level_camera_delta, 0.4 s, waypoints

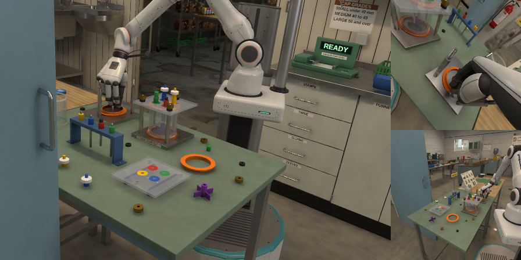R -283 566 1637, 4 99 11, -28 12 -95, 3, tips 22 54 177, 34 79 178, 9 79 178, -14 61 79, -31 60 72. Base. Camera 611, 4 37 93, 99 -11 0

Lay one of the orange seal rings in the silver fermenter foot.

R500498500501501501505t500498500i500501500m500503500r500500500l501499501 B501500500
